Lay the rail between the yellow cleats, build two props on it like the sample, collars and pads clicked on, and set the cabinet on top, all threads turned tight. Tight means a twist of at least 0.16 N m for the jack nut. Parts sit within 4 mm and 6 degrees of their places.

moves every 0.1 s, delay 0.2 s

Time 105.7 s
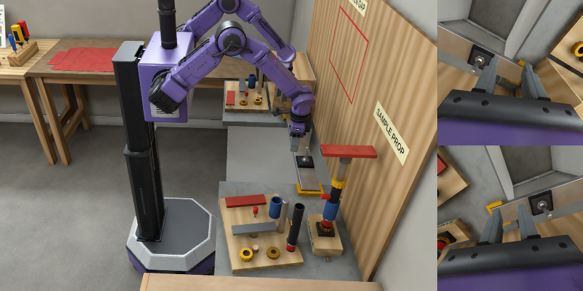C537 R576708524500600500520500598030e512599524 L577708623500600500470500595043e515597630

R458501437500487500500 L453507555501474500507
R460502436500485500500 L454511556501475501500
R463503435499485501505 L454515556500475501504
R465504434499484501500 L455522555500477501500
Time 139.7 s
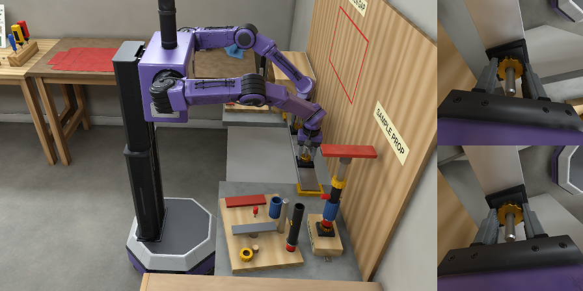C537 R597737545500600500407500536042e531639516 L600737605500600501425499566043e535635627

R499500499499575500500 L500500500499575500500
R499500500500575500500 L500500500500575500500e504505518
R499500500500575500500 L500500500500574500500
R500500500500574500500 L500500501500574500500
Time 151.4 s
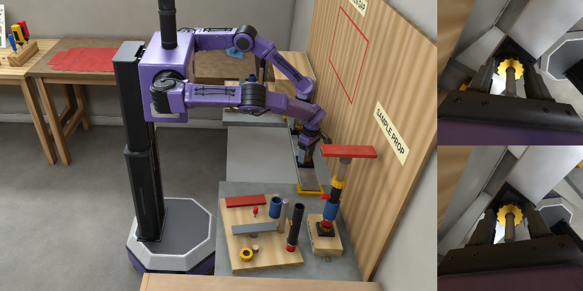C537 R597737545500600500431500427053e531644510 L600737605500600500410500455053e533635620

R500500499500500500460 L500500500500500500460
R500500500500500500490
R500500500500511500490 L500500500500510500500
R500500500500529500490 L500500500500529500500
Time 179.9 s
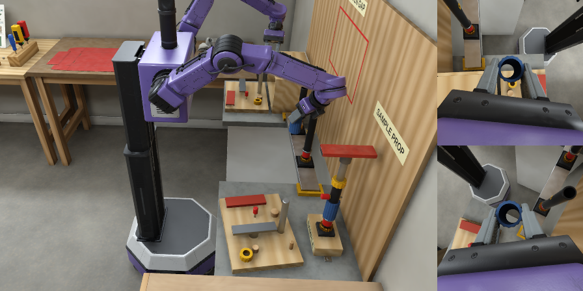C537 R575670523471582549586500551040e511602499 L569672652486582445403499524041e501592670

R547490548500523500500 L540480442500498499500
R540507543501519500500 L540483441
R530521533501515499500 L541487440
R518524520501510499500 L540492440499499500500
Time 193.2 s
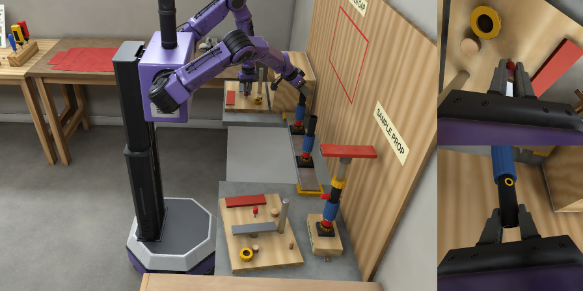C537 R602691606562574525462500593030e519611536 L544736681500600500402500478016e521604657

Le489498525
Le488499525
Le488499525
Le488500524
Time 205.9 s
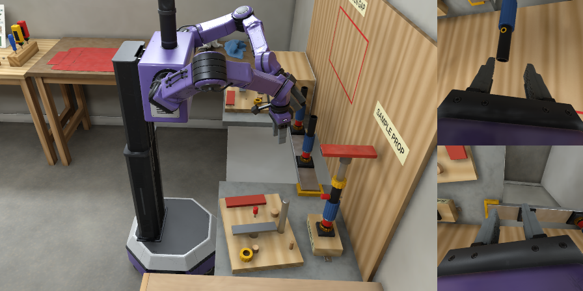C537 R560698519507600502477499597040e495605474 L588678551563572470544499590053e534626648

R472518435e463522464 L509510495
R472519436499501502500e459526464
R472521437e456529465
R472523438e456532469
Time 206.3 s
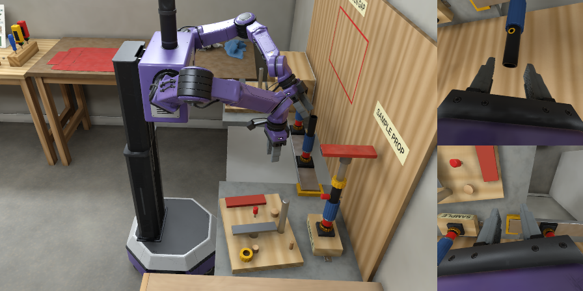C537 R551703498501600500479500598035e484612462 L592682547559575469546500589053e535630643

R472527440e460525477
R472531444499499501500e475497496
R476535452e492482507
R481535461e505478512
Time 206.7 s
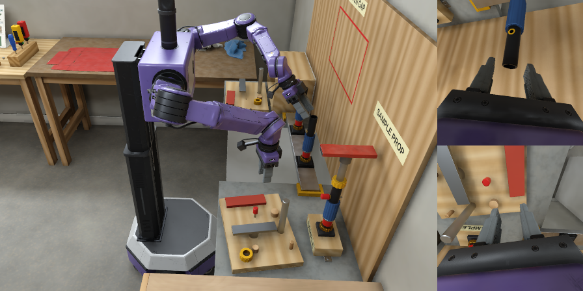C537 R544710481501600501479500598035e473619455 L593682547559575469546500589053e535630644

R488529475e510486509
R493522486e511493506
R497513494e508496504
L500500500
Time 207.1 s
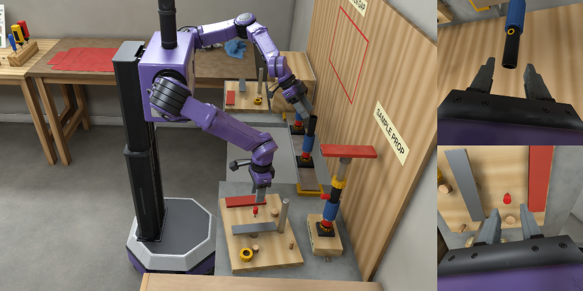C537 R538720469500600500478500598035e471615457 L593683547559575469546500589053e535630644

hold
hold
hold
hold
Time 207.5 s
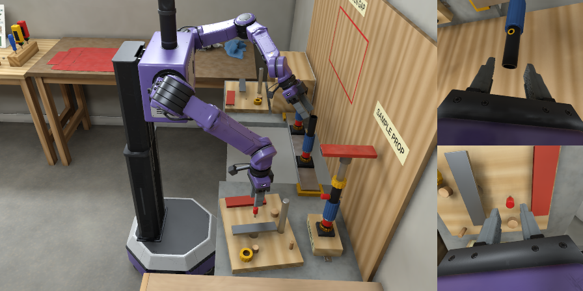C537 R537722468500600500478500598035e474614458 L593683547559575469546500589053e535630644

R500504500 L502502499
R500508500e508499502 L505505498
R500518500e516501504 L510511496
R501527500 L514517494
R501531500 L515519493
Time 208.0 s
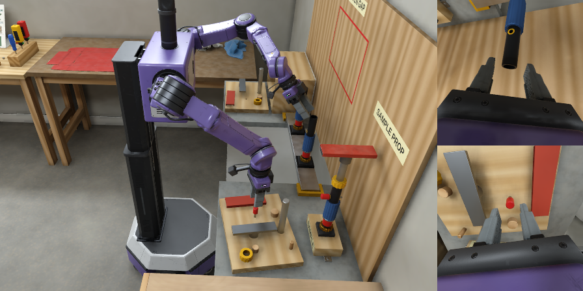C537 R537723469500600500478500598035e474614458 L593683547559575469546500589053e535630643

R501528500 L514518492
R500521500 L511513494
R499514500 L507509496
hold
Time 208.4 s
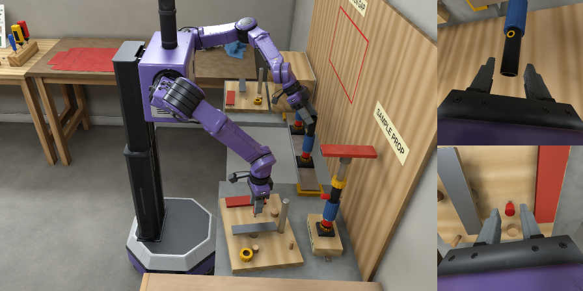C537 R538732468500600499478500598035e481616458 L598688545559575469546500589053e536634639

hold
hold
R500500500500500500465 L500500500500500500460
L500500500500500500460
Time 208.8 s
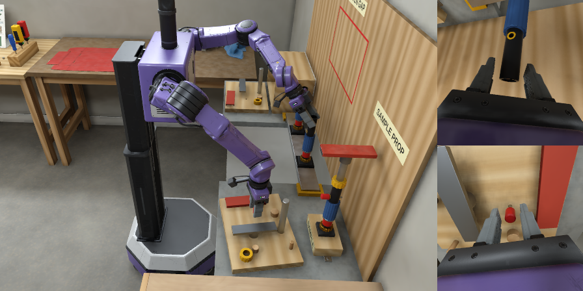C537 R537736468500600500478500598035e482618458 L599691544559575469546500589053e536635638

L500500500500500500462
hold
hold
hold
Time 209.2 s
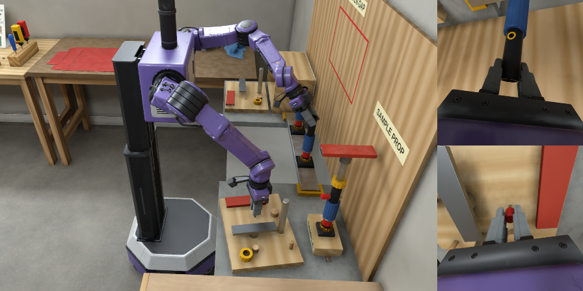C537 R537736468500600500478500598016e482618458 L600691544559575469546500589031e536636638

R500495500
R500489500
R501477501500500499500
R502467502501499497500
R508455506501495492500e477471510
R514448510502492488500e476463517
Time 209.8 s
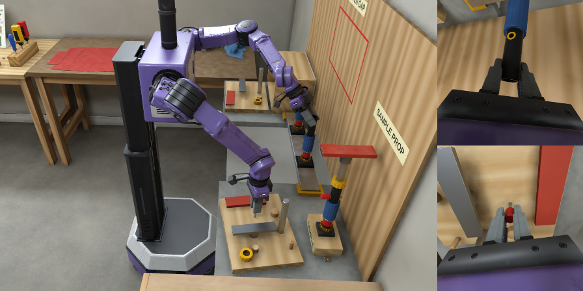C537 R538730469501600500478501598016e479615459 L600691544559575469546500589031e536635637

R524448519503489483500e481462522
R532454527504488481500e489466523
R538466535505488479500e499476520
R541478540506489479500e506487512
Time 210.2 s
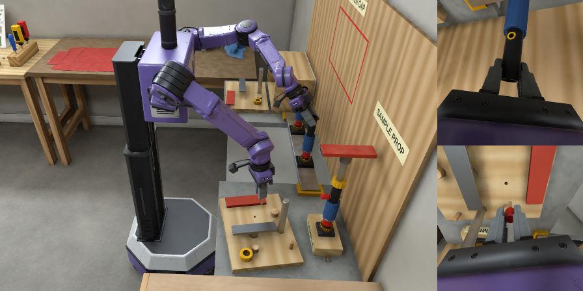C537 R543716472515599503470502595016e474606463 L599691544559574469546500589031e536636637

R541490543508490478500e511499504
R539499545509491478500e516506499
R536506546510492477500
R534511547510494476500
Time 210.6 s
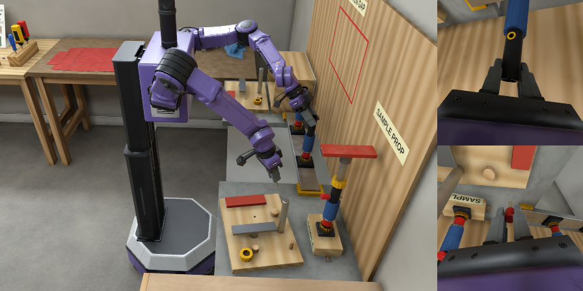C537 R556709485536593512459504591016e475600468 L600691544559575469546500589031e536635638

R530515548511497476500
R526517550512499477500
R522519550512501477500
R519520549512503477500
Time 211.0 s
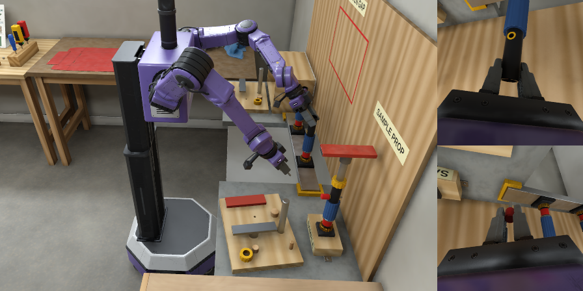C537 R568713501560576525455506589016e491600476 L600691544559575470546500589031e536635637

R514521546511506478500
R510521545511509478500
R505518544510511479500
R501515544509512479500
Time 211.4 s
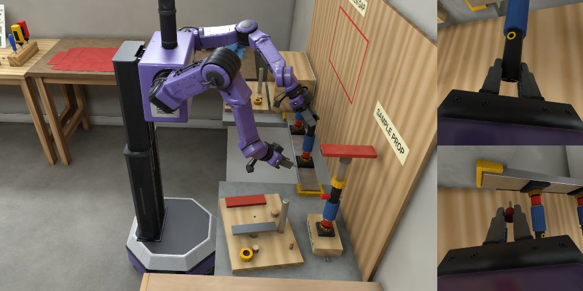C537 R573718515575559530459506591016e505606483 L600691544559575469546500589031e536635638

R496509544508514480500
R492502544508515480500
R489489542507516480500
R488477539506516480500
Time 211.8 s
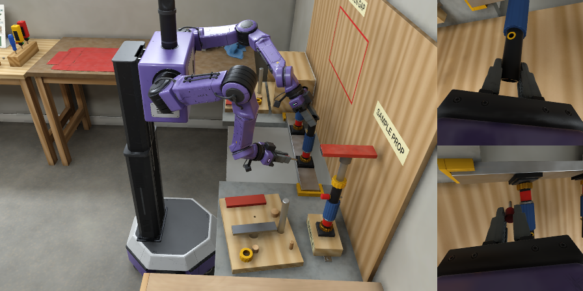C537 R574722531591534522475504597016e521625490 L600691544559575469546500589031e536635637

R492463533505516481500
R498455527505516482500
R511454519504515483500
R521459512503513486500e502494520
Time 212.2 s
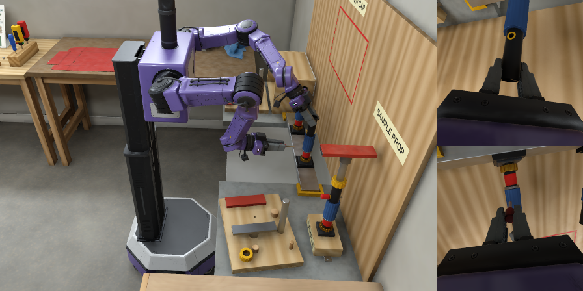C537 R571715542598515509491502600016e527631499 L600691544559575469546500589031e536635637

R524473506501509490500e501497508
R520485502
R512494500
hold
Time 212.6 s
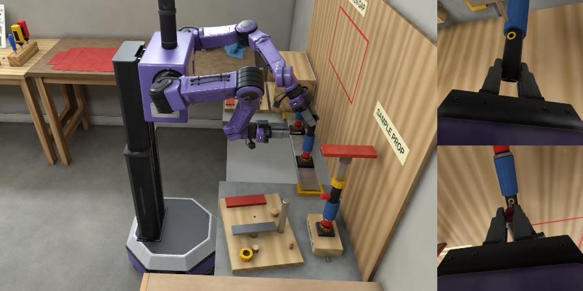C537 R577703546600501496504500600016e528630506 L600691544559575469546500589031e536636638

hold
hold
hold
R502500500
R503500501
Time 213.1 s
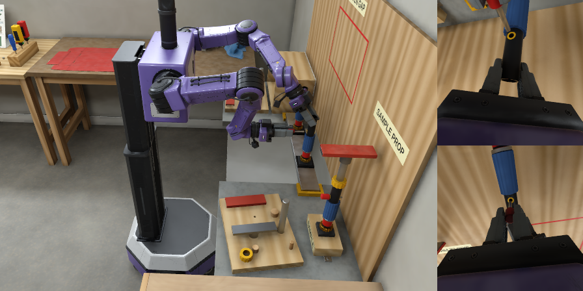C537 R579702546600500495505500600016e528630506 L600691544559575469546500589031e536635637

R505500501
R506500501
R507500500
R508500500
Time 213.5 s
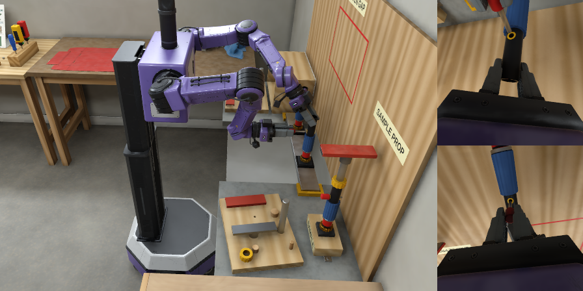C537 R580702546600500495505500600016e528630506 L600691544559575469546500589031e536635638

R508500500
R508500500
R508500499
R508500499
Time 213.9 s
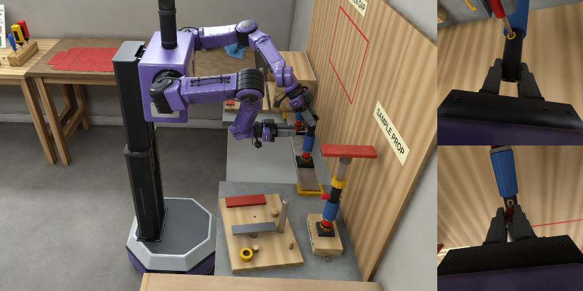C537 R583702546600499495505500600016e528631505 L600691544559574469546500589031e536636637

R507500500
R507499500
R508499500
R508499500
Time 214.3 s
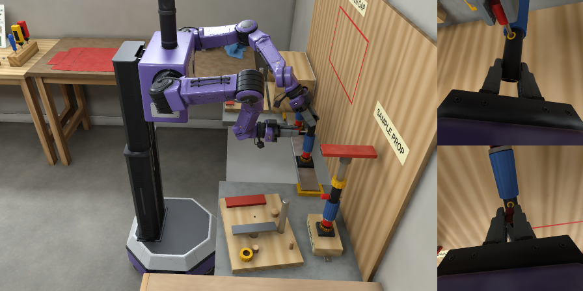C537 R585702546600500495505500600016e528631504 L600691544559574469546500589031e536635638

R507500500
R507500500
R507500499
R508500499
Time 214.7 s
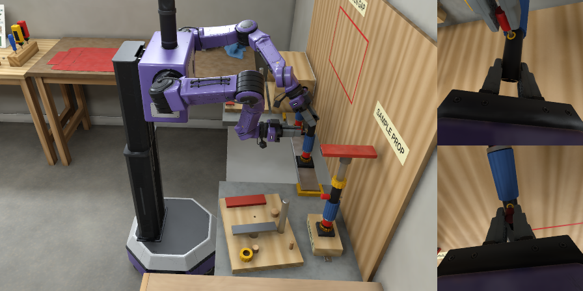C537 R588702546600500495505500600016e528632503 L600691544559574469546500589031e536635638

R507500500
R507500500
R507500500
R507500500
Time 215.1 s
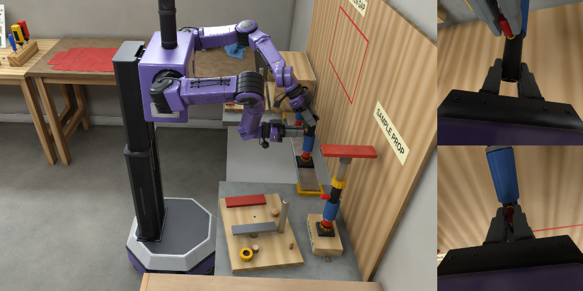C537 R590702545600500495505500600016e528632503 L600691544559574469546500589031e536635637

R505500500
hold
hold
hold
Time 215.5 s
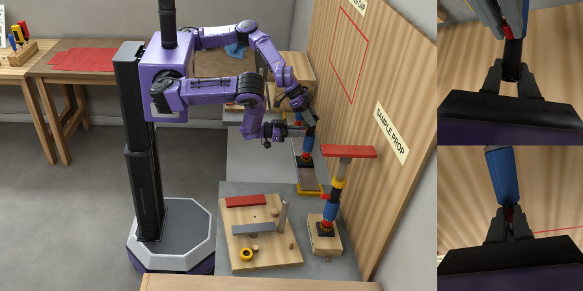C537 R592702545600500495505500600016e528632503 L600691544559574469546500589031e536635638

R501501499 L500500500
R500502499500500500516 L501499500500500500520
hold
L502499501
hold
R499500500 L500499501
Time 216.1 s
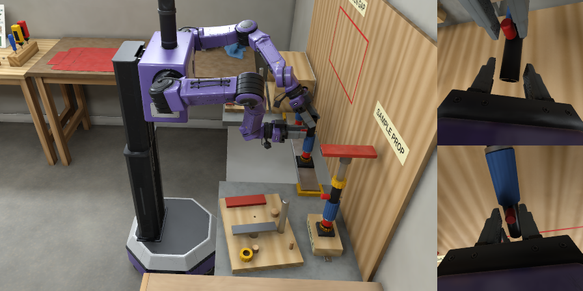C537 R592703545600500495505500600032e528633502 L600691544559574469546500589051e536635637

R495500501 L497496502
R490500500 L493492503
R479501499500500501500e499497499 L487484506
R470504496500500503500 L481477511
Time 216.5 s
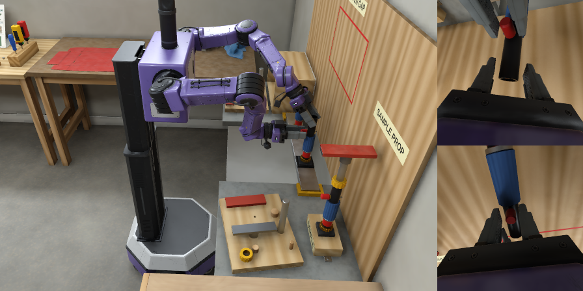C537 R592703545600500495505500600032e528633503 L600690544559574469546500589051e536635638

R465513484500499507500 L476475520500498502500e496482525
R466523471499498511500 L472477530500495504500e494481532
R473531456499498515500 L472486544500492506500e492483541
R479535446498498518500 L473496556500490509500e489485548
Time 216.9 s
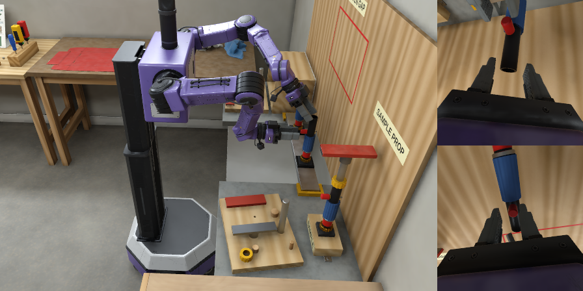C537 R584704544600503495505500600032e527631502 L595684547559574469546500589051e535631643

R483535440498498520500 L476506565500488510500e487491553
R483532438498497522505 L478514570500486512500e485495553
R481528437498497523500 L479520572500485513500e483499552
R478524437498497524503 L480522572500484514503e481502550
